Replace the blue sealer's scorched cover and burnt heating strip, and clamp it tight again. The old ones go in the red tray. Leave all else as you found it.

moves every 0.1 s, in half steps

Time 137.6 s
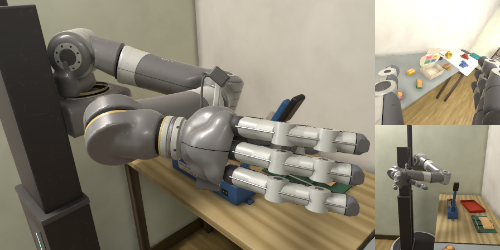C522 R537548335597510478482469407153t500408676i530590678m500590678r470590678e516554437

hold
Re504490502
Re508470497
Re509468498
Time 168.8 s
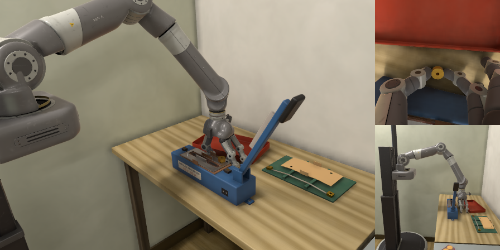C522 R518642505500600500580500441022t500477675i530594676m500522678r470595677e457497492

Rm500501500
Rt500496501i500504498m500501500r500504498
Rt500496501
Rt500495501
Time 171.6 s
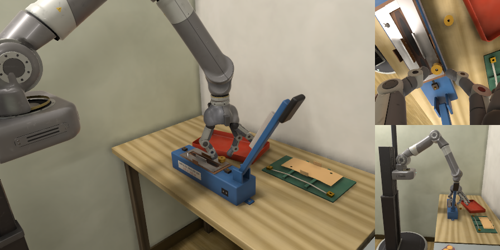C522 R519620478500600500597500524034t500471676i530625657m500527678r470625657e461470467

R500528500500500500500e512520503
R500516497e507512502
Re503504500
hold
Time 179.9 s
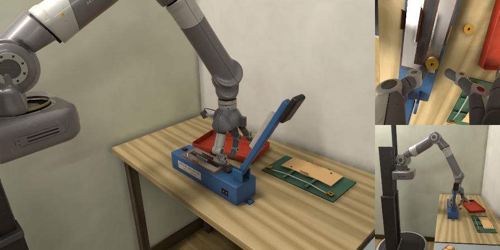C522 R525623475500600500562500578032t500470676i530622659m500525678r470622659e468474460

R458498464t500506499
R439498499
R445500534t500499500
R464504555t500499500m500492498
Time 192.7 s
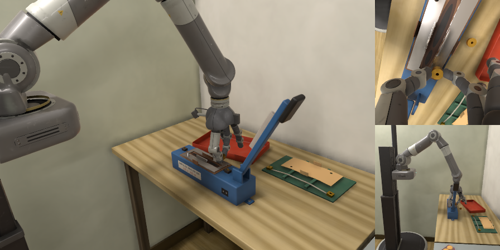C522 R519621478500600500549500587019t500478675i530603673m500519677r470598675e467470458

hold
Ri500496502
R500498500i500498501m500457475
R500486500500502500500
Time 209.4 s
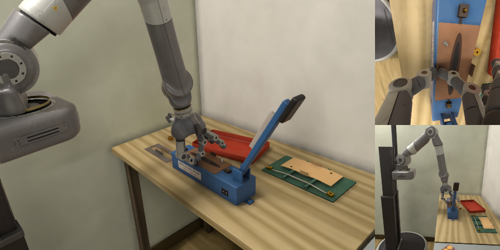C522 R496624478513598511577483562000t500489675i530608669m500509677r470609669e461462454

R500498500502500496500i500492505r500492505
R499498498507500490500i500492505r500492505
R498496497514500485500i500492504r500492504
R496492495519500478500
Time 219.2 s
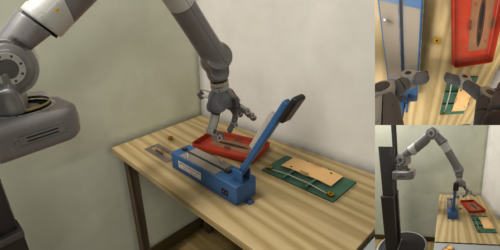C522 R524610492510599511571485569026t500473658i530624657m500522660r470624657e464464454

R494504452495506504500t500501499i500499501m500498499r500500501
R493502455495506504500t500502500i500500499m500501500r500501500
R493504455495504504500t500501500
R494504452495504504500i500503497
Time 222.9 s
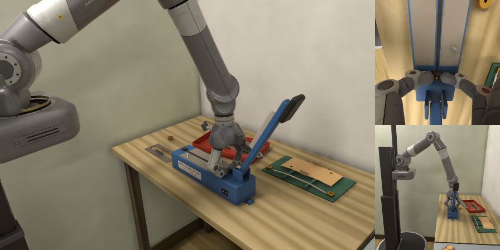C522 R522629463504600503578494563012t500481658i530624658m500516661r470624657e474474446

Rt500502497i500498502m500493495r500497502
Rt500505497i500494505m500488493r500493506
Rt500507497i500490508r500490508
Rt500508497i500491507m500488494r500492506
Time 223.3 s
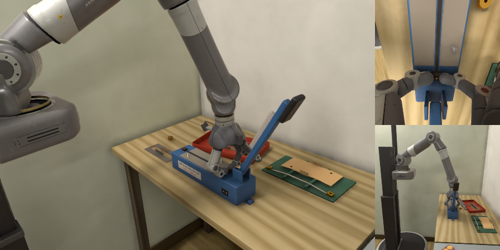C522 R523629463504600503578494563010t500481657i530617664m500513659r470614666e474474446

Ri500492506m500489495r500494504
Ri500492505m500488495r500497502
Ri500492505
Ri500492505m500488494
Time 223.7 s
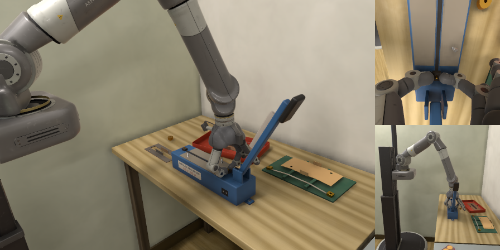C522 R522629463505600504578494563010t500481657i530607670m500513659r470605672e474474446

Ri500492505
R500494500
R500486500
R498482501
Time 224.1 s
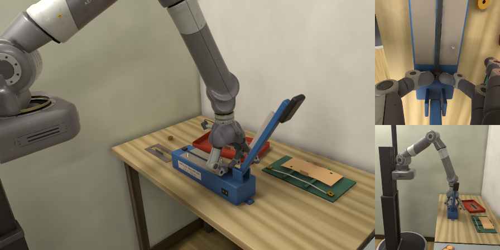C522 R522627463505600504578494563009t500481657i530601674m500513660r470605672e473473446

R498480501t500509496i500499500m500487493r500502498
R500482500
R500486500
R494492495500504500500t500508496i500497501m500487493
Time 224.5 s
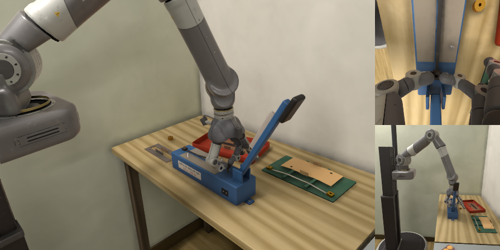C522 R522624463505600504578494562009t500482657i530600674m500514660r470602674e471470445

R488498491502508499500
R484506489505510494500i500496502
R484510489507510490500
R487512490507508490500
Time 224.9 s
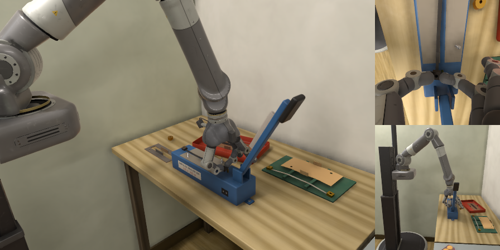C522 R519625461510599507582488557009t500482657i530596676m500514660r470601674e471468443

R494510495507504492500t500506497m500490495r500505497
R498508497t500502499m500496498r500502499
Rt500499500i500501499m500501500r500501500
R500500500t500497500m500502500r500499500
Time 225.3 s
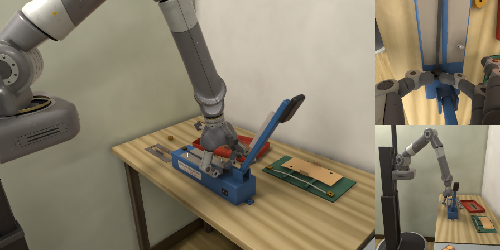C522 R518627460513599509582484556009t500481658i530595676m500513660r470603674e472468440

Rt500496500m500504500
Rt500495500m500505500r500498501
Rt500495500i500513493m500509500r500510494
Rt500497500i500517491r500516489
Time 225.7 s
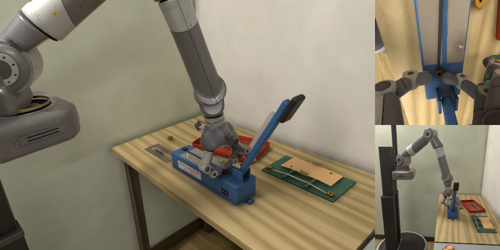C522 R519627460513599509582485556021t500476658i530602673m500520660r470605672e472468440

Ri500517490m500504500r500518488
Ri500516489r500513490
Ri500513490r500510492
Rr500506495
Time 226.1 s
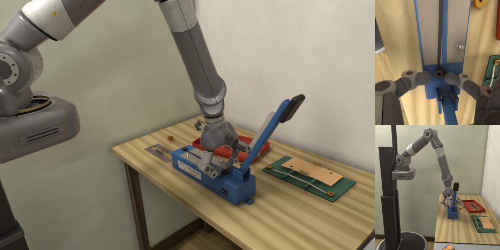C522 R519627460513599509582485556025t500475657i530621660m500523660r470622659e472468440

Ri500505496r500504497
Ri500502498
hold
R500498500r500501499
R498486501i500503497
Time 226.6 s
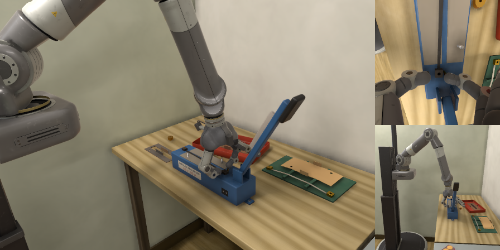C522 R519626460513599509582485555025t500475658i530622659m500523660r470623659e472468440

R498472504
R490458513500494500500
R482454526500486500500
R479466536500476500500
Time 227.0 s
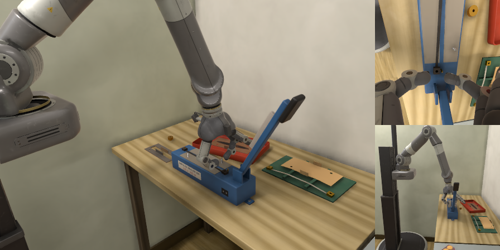C522 R517620462513599509580484558025t500475658i530622659m500523660r470623659e466462440

R479484539498468501500
R481494537498464501500
R481498537498464501500
R478500537500464500500
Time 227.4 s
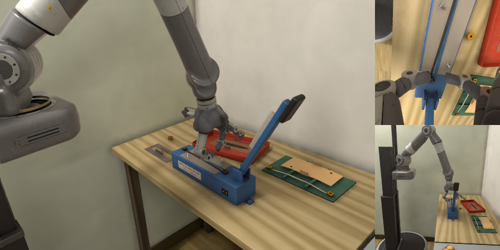C522 R512616472509599511561485578025t500475658i530622659m500523660r470623659e465460441

R479500539500464500500
R481500537500464500500
R479500539499464498500
R477500535499466498500
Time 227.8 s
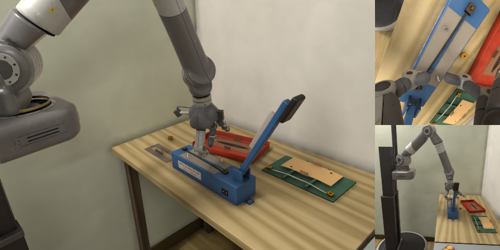C522 R508616479507599513539485591025t500475658i530622659m500523660r470623659e465461443

R475500537499466498500
R475502537499464496500
R475502537498464494500
R475502537498466494500
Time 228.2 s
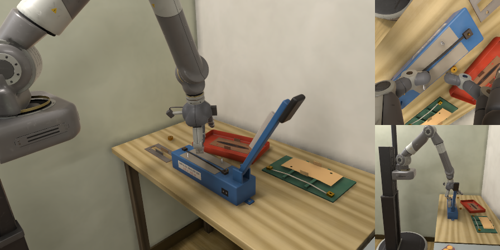C522 R502616487506599514513486598025t500475658i530622659m500523660r470623659e464461446

R475502537498466494500
R474504535498466491500
R473506533498466491500
R471504535498466491500
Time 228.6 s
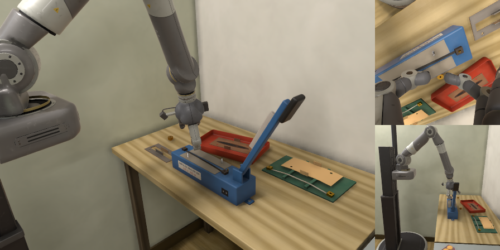C522 R496617495508599514486487598025t500475658i530622659m500523660r470623659e461461453

R473504533497466490500
R471506532497466490500
R468506534498466491500
R473506533500466490500
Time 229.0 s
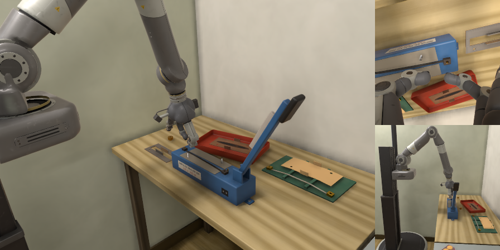C522 R490618502511598514460491591025t500475658i530622659m500523660r470623659e456460461

R476508531500468490500
R482516519498480494500
R492520509498492497500
R500514503
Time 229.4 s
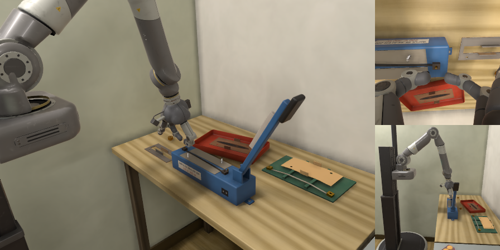C522 R486622508514598516442495581025t500475658i530622659m500523660r470623659e453462469

hold
hold
hold
R500508500
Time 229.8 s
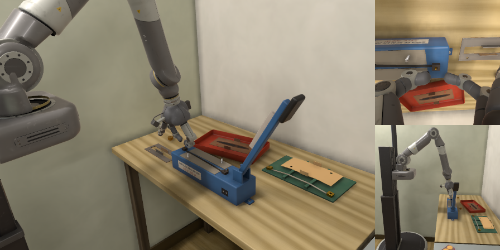C522 R486622508514598516442495582025t500475658i530622659m500523660r470623659e453463469

R500516500
R500524500
R500528500
R499524498
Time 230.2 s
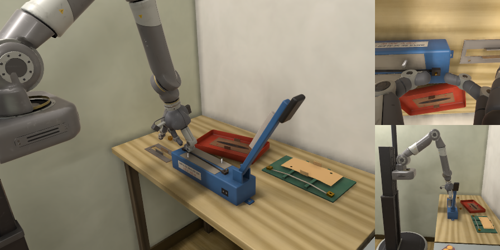C522 R485627508514598516442495582025t500475658i530622659m500523660r470623659e454466473

R500516500
hold
R498506501
Rt500500501
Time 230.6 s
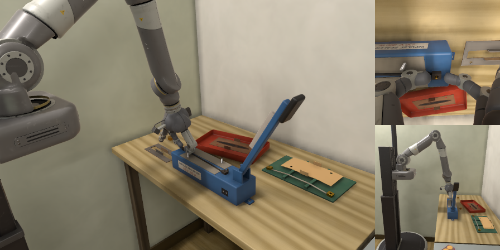C522 R486629508514598516442496582024t500476657i530622659m500523660r470623659e454468474

Rt500503501i500503498m500496500
Rm500495500
Rt500503501
Rt500503501m500495500
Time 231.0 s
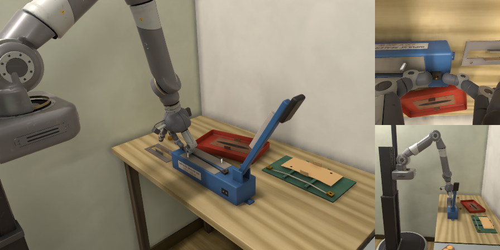C522 R486629508515598515442496582017t500478656i530624657m500519660r470623659e454468474

Rm500495500
Rt500497501m500495500
Rt500499501m500497499
Rt500501500i500496503m500496498r500499500
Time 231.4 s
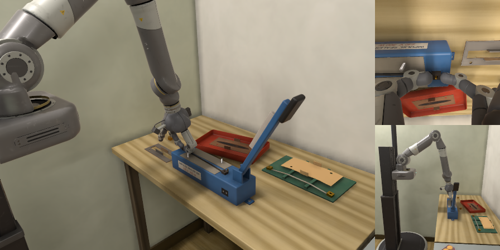C522 R486629508515598516442496582014t500479657i530625657m500515660r470623659e454468474

Rt500503500i500494505m500496498r500498501
Rr500498501
Ri500496503r500501499
Ri500497503
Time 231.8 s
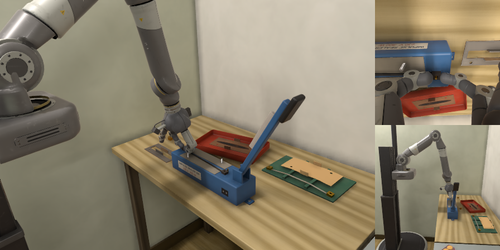C522 R486629508514598516442496582013t500479656i530619661m500515660r470616664e454468474

Ri500497502r500504497
Ri500498502
R497502500
R497498500500500500500
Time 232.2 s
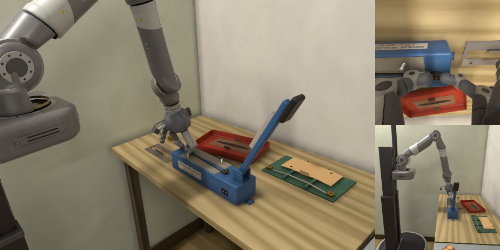C522 R486629508514598516442496582013t500479657i530616664m500515660r470619662e454468474

R498494501499500498500
R498488501495500496500
R500480500494500495500t500504499m500496498
R500476500494500495500i500499501m500496498
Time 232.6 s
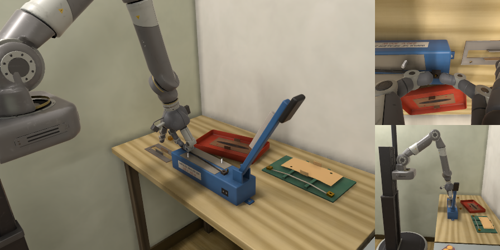C522 R485627508516598513442499582011t500479657i530616664m500514659r470620662e450466477

R500470500494500495500t500505498i500497502m500495498r500498501
R498464501492500496500i500495503m500494497r500496503
R501456502t500506498i500494504m500493497r500495504
R500450500497500500500t500506497i500492505m500492496r500492506
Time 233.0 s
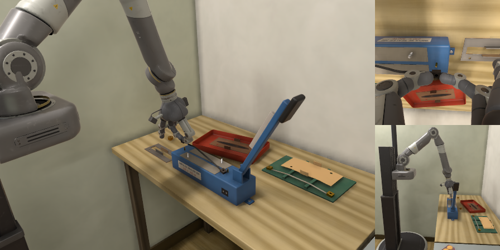C522 R485619508520598508442505581011t500480658i530612667m500514660r470616664e443460476

R502444499499500498500i500492505m500491496r500492506
R500442500t500507497i500492505m500490496e476462468
R498442501i500492505r500495503e479464466
R500442500t500508496i500493504m500488494r500497502e483466461
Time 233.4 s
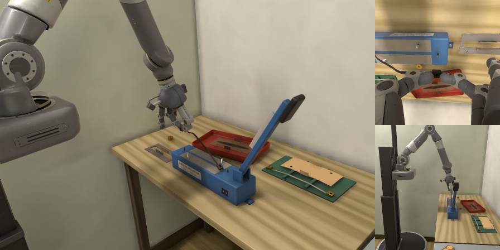C522 R485606508520598508442505581011t500481658i530603673m500514661r470609670e439451468

R503442500i500496502m500487493e484468459
R502444506t500509495i500499500m500485492r500498501e485472464
R505448514500496500500t500510495r500500499e488478471
R511456524500494500500t500510494m500484491r500501499e494488479
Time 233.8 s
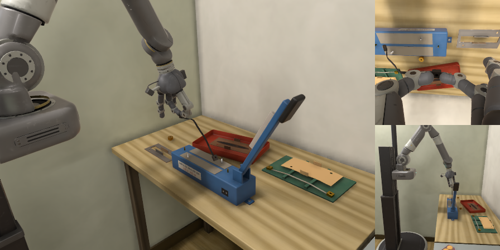C522 R486593509520598509441505581010t500481658i530599675m500514661r470605672e435445460

R521468541501492502500i500499500m500485492r500498501e507500490
R529478558503488500500t500507496i500496501m500489494r500493504
R538488574504484499500i500496502r500493504
R541496584504482499500
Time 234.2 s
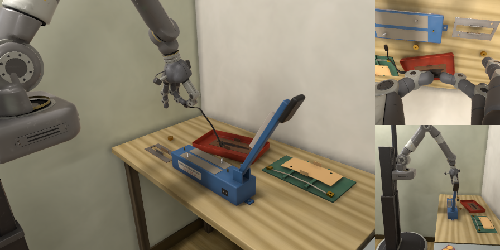C522 R492588522519597512434504575010t500481658i530596675m500514661r470601674e439447461

R542502589504482499500t500508496m500488494r500497501
R542508589504482499500
R537520578504482499500t500509495m500486492r500498501
R530530563504486499500t500510494m500484491r500496501
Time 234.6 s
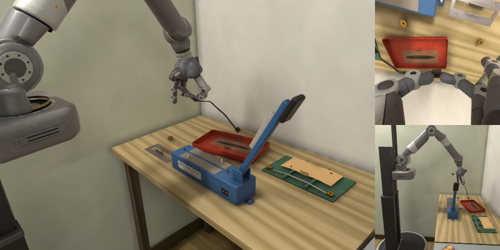C522 R500589539518597516425503566010t500481658i530595676m500514661r470598675e448457467

R523536543503490498500t500512493m500482489
R513538528503494498500t500513492m500480488
R505536514t500514491m500478486
R501530504
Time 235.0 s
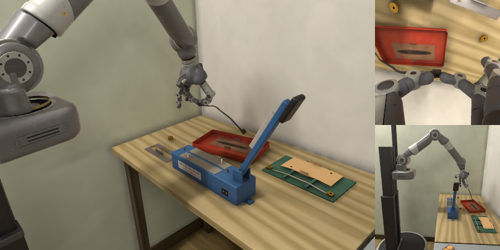C522 R504598548517597519421502561010t500481658i530595676m500514661r470594676e453465472

R500520500t500511493i500498500m500483490r500499501
R502510499t500508496i500497501m500488494r500498501
Rt500507496i500499500m500489494r500499501
hold
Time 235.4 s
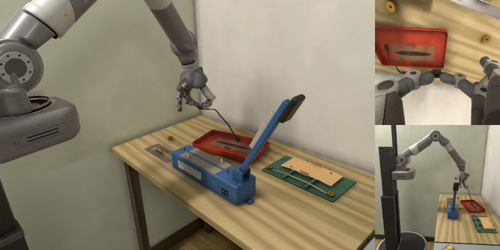C522 R504601548517597519421502562010t500481658i530593677m500514661r470593677e454467473

R500500500r500501500
hold
R500502500
R500512500501498502500
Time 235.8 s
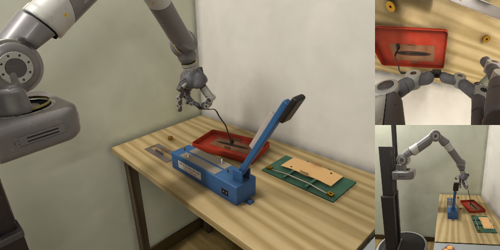C522 R504601548517597519421502562010t500481658i530593677m500514661r470594677e454467473

R502528499
R503556498502500503500
R502578499504500505500
R503592498504500505500t500508495i500501500m500488494
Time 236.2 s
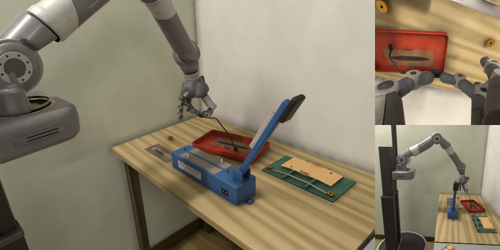C522 R504613548515597521421499561010t500481658i530593676m500514661r470594677e459474475

R505594496505500504500t500509494m500486492
R502588496505500504500t500510494m500484491
R502576499t500512493m500482490
R502558499t500513492m500480488
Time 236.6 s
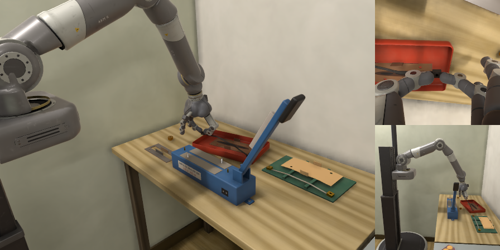C522 R505632547512597523421495561010t500481658i530595676m500514661r470594677e466488478

R500544500t500514491m500478486
R500532500t500513492m500480488
R499524498t500509494i500498501m500486492r500498500
R502512499t500507495m500489494
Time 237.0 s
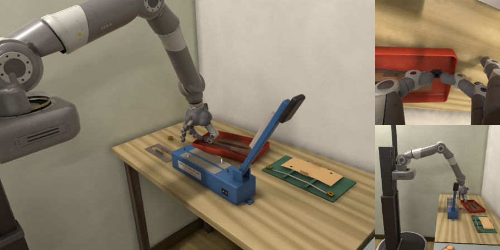C522 R505640547512597523421495561010t500481658i530594677m500514661r470594677e467494480

Rt500505497i500499500m500492496r500499500
R500500500t500502499i500501500m500497499r500502500
Rt500499500m500501500
Rt500498500m500502500
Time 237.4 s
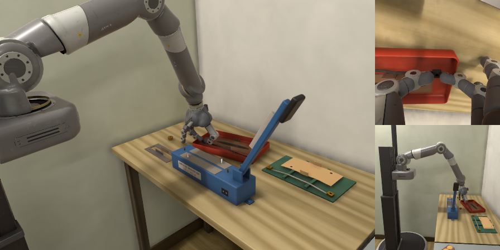C522 R505641547512596523421495561010t500481658i530594677m500514662r470594677e467495480

Rt500496500m500504500
Rt500495500m500505500
Rt500495500i500514492m500508499r500515492
Ri500521487m500508499r500521488
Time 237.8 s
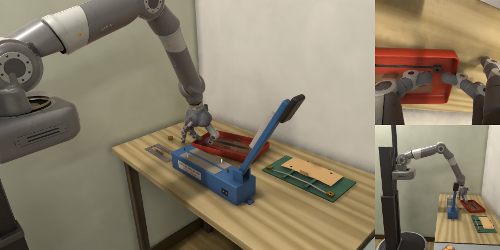C522 R505641547512596523421495561019t500477658i530596676m500519661r470597676e467495480

Ri500522487m500507499r500522486
Ri500517488r500517488
Ri500511491r500511491
Ri500507494r500507494
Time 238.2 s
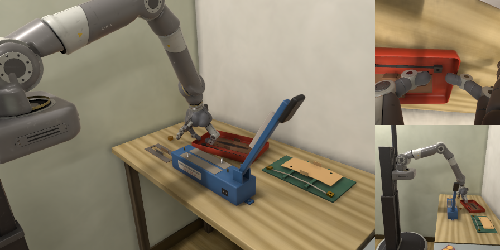C522 R505641547512596523421495561027t500475658i530620661m500525660r470621661e467495480

Rm500500499
Rt500501500m500499500r500502498
Ri500501499m500498500
R500498500t500504500m500497501r500501499
R500486500t500504500m500496500
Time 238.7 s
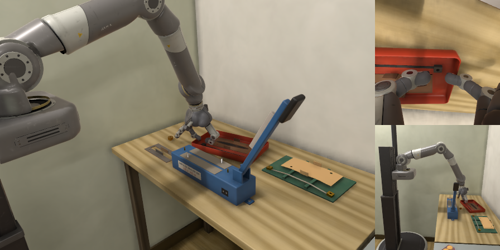C522 R505640547512596523421495561025t500476658i530624657m500524660r470624657e467494480

R502468499t500504500m500495500
R502440499t500503500m500495500
R505420494501504502500t500499499m500498499
R517428479502514503500t500504497i500496504m500492496r500496504
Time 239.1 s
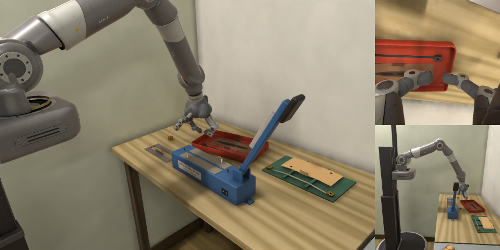C522 R506628547512596524422495562017t500479658i530625657m500519660r470624657e466485476

R532450463502524506500t500500499i500500501m500498499r500500501
R543476455503532508500t500504498i500496504m500492497r500496504
R548492451505536506500t500500502i500501499m500502503r500501499
R548498451505536506500t500502500i500500499m500497500r500500499
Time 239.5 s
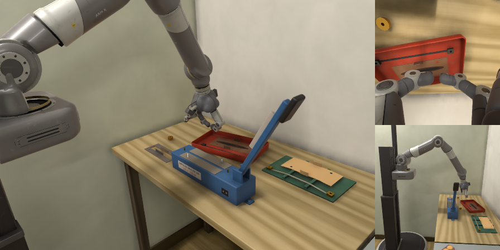C522 R515622537514596524438490578009t500481656i530622660m500513658r470622660e467480469

R548500451505534506500t500499502i500503497m500504503r500503497
R548500448505534506500i500504496r500504496
R548500448502536506500i500505496m500503501r500505496
R547500449502536506500
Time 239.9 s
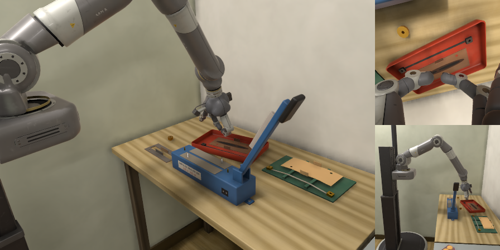C522 R525621526515596523462485591013t500481658i530622660m500517660r470622660e471480463

R545500451505536506500
R550500450505536506500i500501499
R550500450504534505500
R548500451504534505500
